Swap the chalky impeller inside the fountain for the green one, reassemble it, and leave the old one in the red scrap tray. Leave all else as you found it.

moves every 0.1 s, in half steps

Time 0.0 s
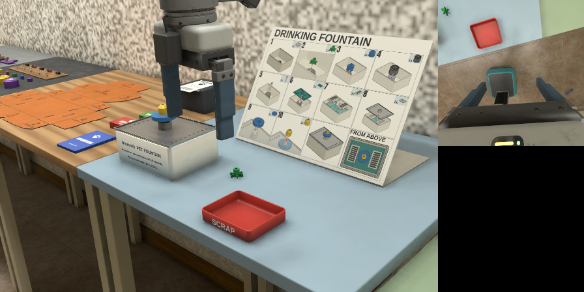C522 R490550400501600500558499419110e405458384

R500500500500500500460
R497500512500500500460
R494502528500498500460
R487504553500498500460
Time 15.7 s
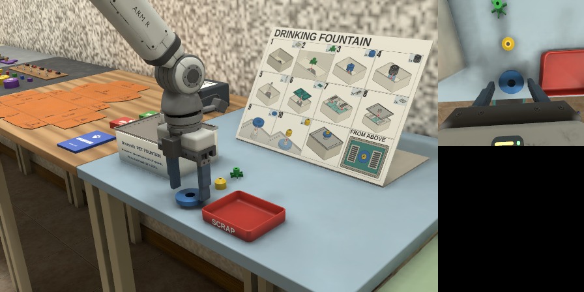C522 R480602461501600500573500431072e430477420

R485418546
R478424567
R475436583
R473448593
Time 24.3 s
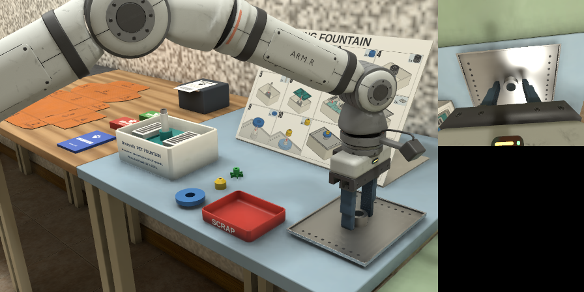C522 R553606431500600500428500431048e470514406

R494462504500498500500
R485452513500492500500
R473450525500484500492
R462460535500478500500
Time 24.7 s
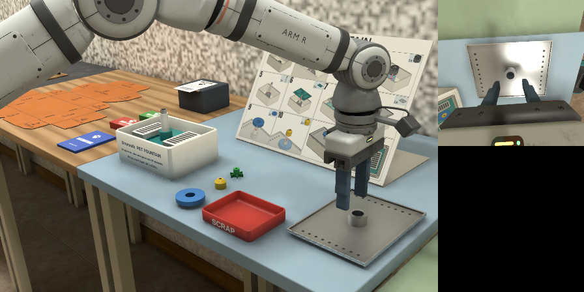C522 R550597434500600500433500426048e466508407

R455472541500474500500
R454480543500470500500
R451482546500466500500
R439480556500464500500
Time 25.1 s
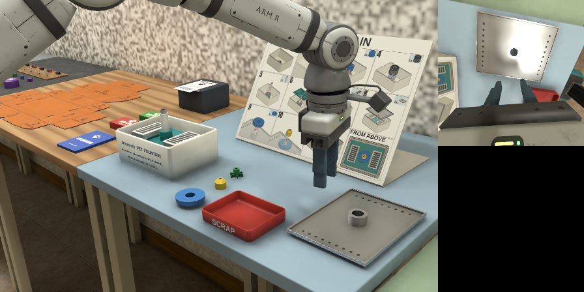C522 R541592442501600500448500415040e459499411

R428480566499462502500
R424478571499464502500
R425478569502464501500
R425478569502464501500
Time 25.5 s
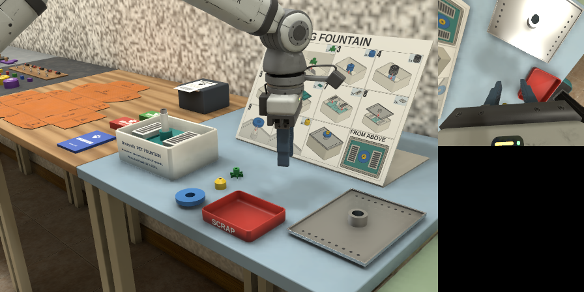C522 R523587458500600500477500403040e449491417

R425478569500464500500
R424478571500464500500
R424478571502464501500
R425478569502464501500
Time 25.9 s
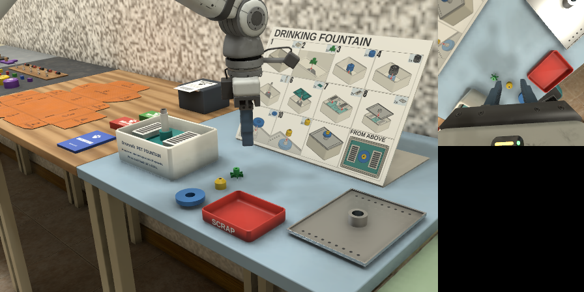C522 R509583472501600500501500400040e439485423

R425478569499464502500
R425478569499462502500
R426480570500462500500
R425480569500464500500
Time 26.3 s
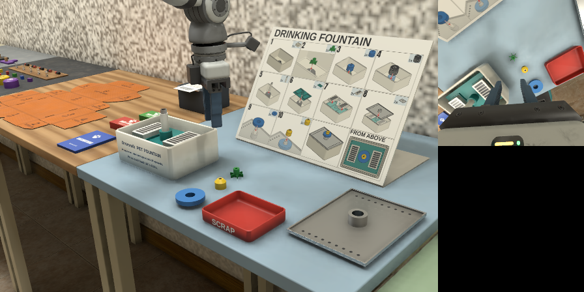C522 R490578489500600500533500405040e431483429

R424478571502464501500
R424478571502464501500
R431480565500464500500
R443484553500464500500
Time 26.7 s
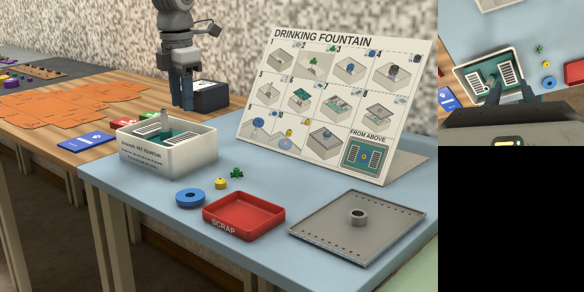C522 R474573504501600500557500418040e423482435

R455490541501468503500
R459496536501478503500
R466502531500488500500
R477510520500492500500
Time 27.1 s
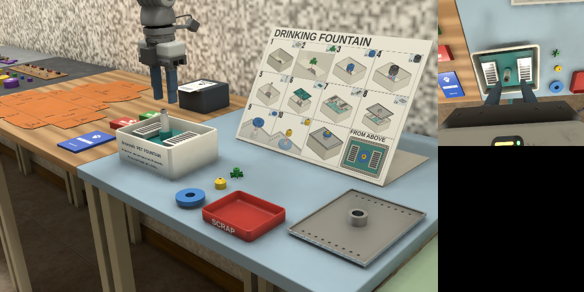C522 R466572512500600500570500429040e419483438

R491514509
R499510502500498500500
hold
R498498499
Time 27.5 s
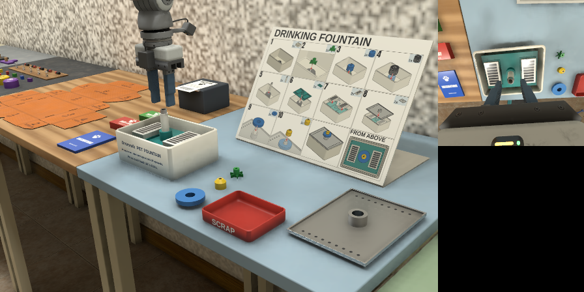C522 R464574514500600500573500431040e419484440

hold
hold
hold
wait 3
R500516500
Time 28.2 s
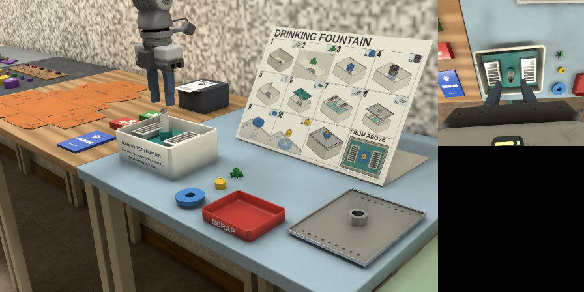C522 R464574514500600500572500431040e419484440

R500534500
R500550500
R499556497
R499558497
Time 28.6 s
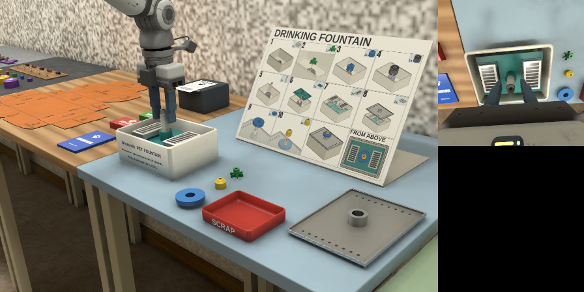C522 R464584514500600500572500431040e420487442

R500554500
R500542500
R500526500
R500512500
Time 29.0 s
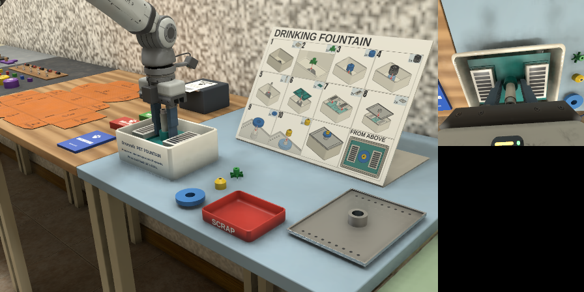C522 R464594514500600500573500431040e422490445

hold
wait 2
R498498499500500500460
hold
hold
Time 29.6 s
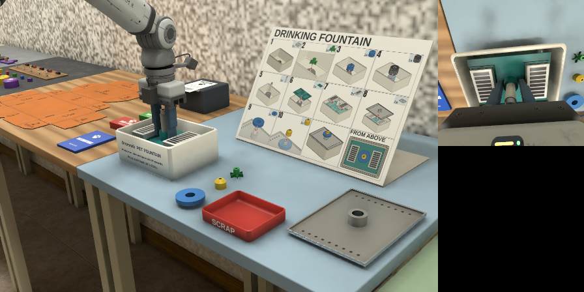C522 R464594514500600500573500431032e422490445

hold
hold
hold
R500490500
R500474500
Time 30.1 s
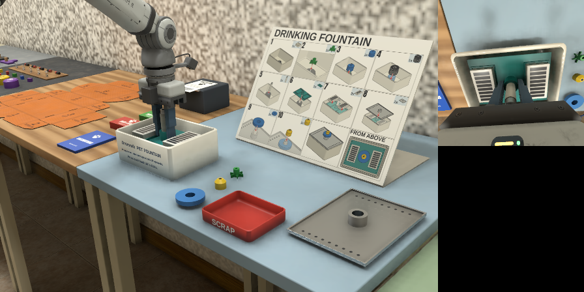C522 R464593514500600500573500431029e422490444

R500456500
R500442500
R500436500
R500438500
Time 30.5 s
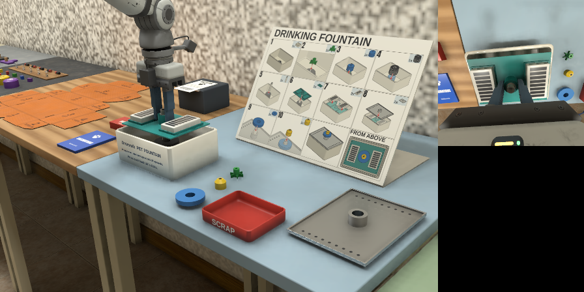C522 R464582514500600500572500431029e420486441

R503442499500502500500
R505450498500506500500
R518462489500512500500
R538476475500514500500
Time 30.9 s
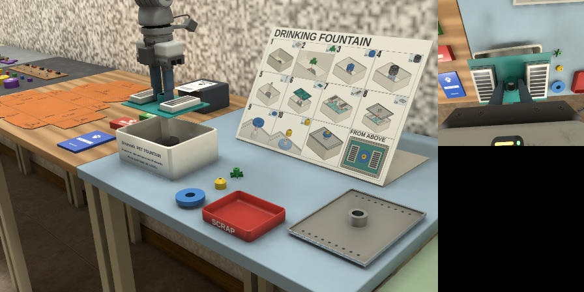C522 R466572512500600500569500428029e419483438

R546488472500520500500
R539496476500530500500
R535502476500536500500
R541506473500536500500
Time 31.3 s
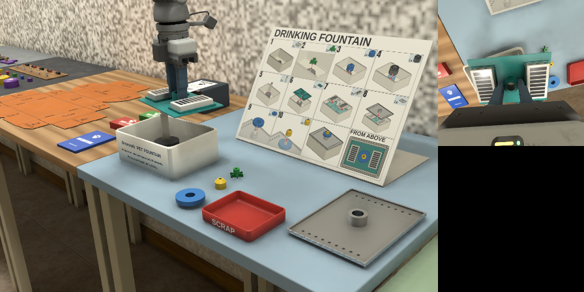C522 R475570507500600500553500415029e423483436

R553512465500534500500
R562514460500534500500
R567516458500536500500
R567514458499536497500
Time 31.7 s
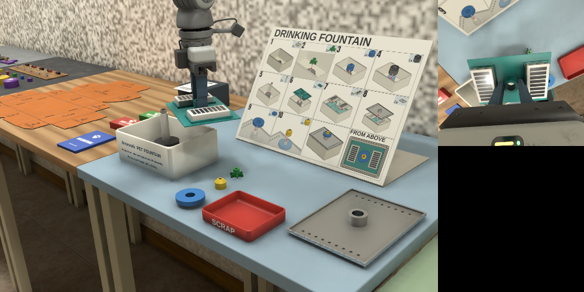C522 R488574499499600500528500404029e430485433

R565514459499536497500
R561516462500536500500
R559516463500536500500
R555516466500534500500
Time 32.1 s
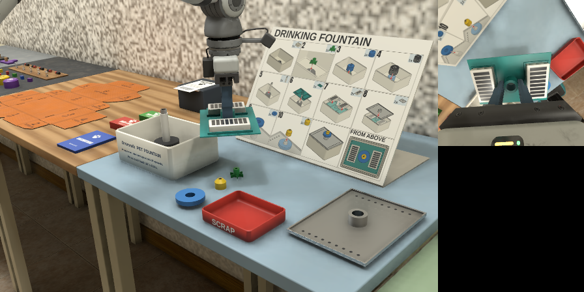C522 R501577490500600500501500400029e437489430

R549516470500534500500
R546516472500536500500
R541516473498536499500
R538516475499534497500
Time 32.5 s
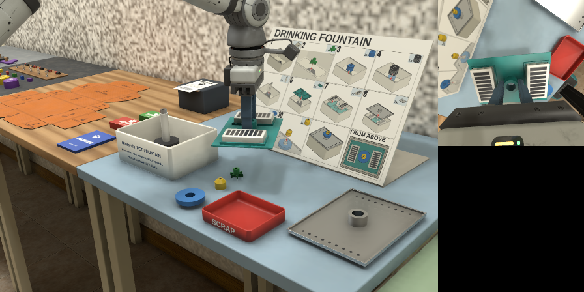C522 R511581484499600500477500403029e443493429

R536518475501534498500
R538522475500534500500
R546534471500534500500
R558552465500532500500
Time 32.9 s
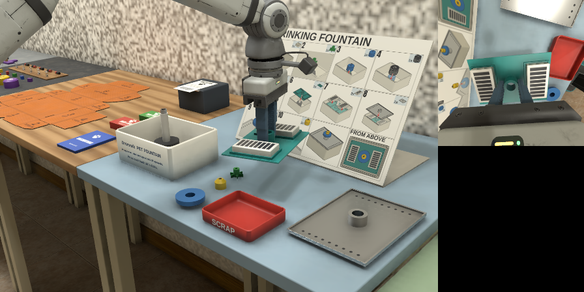C522 R520587478500600500450500414029e449498427

R556564464500532500500
R540568474500532500500
R522560486501526498500
R510544493501518498500
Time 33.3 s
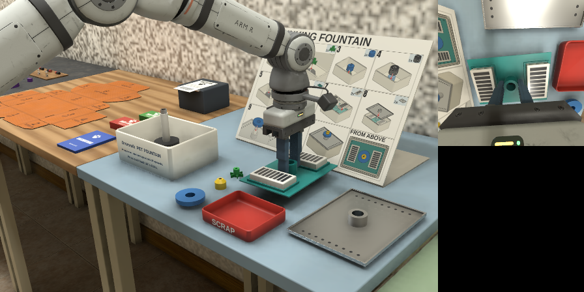C522 R530601472500600500432500427029e457508427

R502532496500510500500
R498524499
R500516500
R500504500
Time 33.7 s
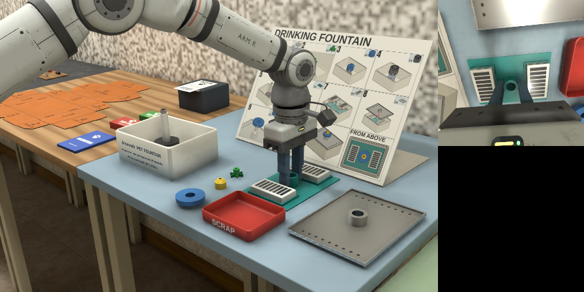C522 R530606472500600501428500430029e458510427

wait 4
R500500500
hold
hold
hold
R500498500
hold
hold
hold
R500500500500500500511
hold
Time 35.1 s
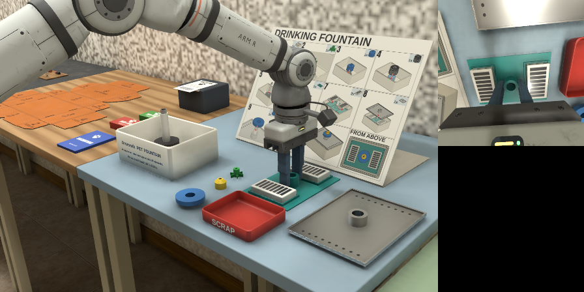C522 R530606472500600500428500430029e458510427

hold
hold
R498496499
R498482499
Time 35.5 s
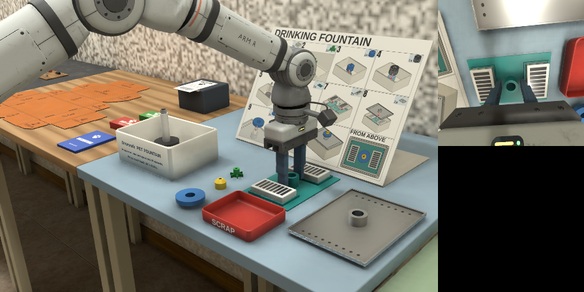C522 R530606472500600500428500430040e458510427

R497466501500498500500
R489454506500492500500
R479452512500484500490
R466456522500478500500
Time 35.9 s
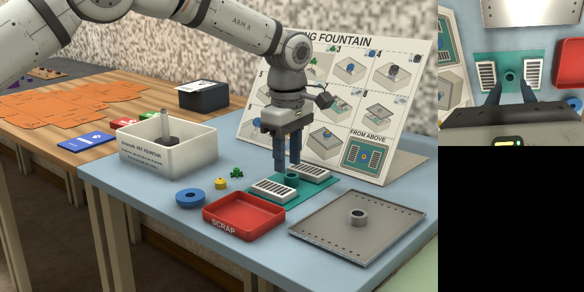C522 R529599473500600500431500427040e455505427

R457466527500472500500
R461476524500468500500
R468482518500466500500
R463484523500464500500
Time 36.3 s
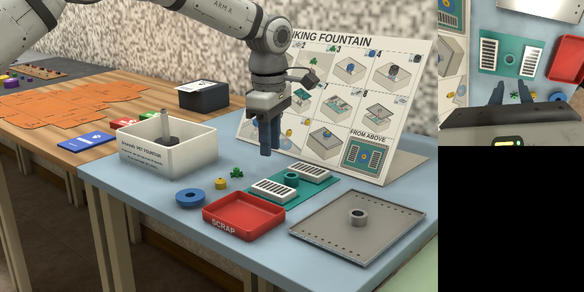C522 R520592478500600500452500412030e450499428

R454482528500464500500
R446478532500464500500
R445478534500464500500
R442478535499464502500
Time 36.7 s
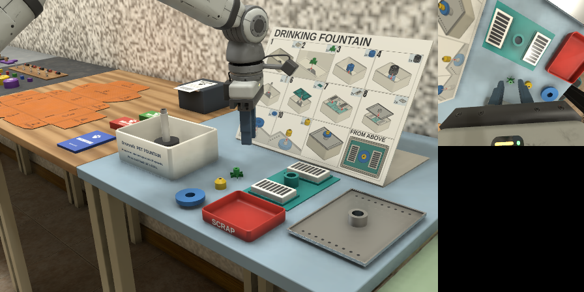C522 R509587485501600500478500402030e443494430

R442478535499464502500
R442478535500464500500
R441476537500464500500
R442478535502464501500
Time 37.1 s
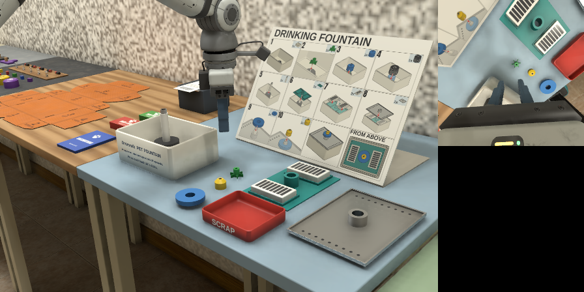C522 R496583493500600500506500400030e435489433

R444478536502464501500
R442478535500464500500
R441478537500464500500
R442478535500464500500
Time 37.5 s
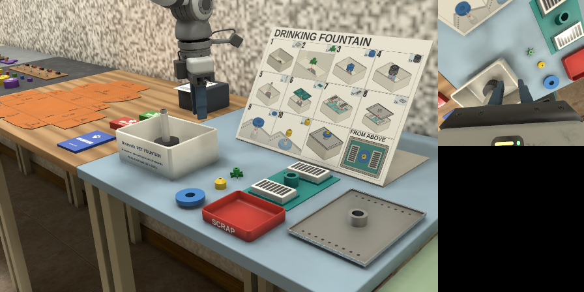C522 R483578501501600500533500406030e428486435

R443478533499464502500
R445478534499464502500
R453482531500466500500
R466488522500466500500
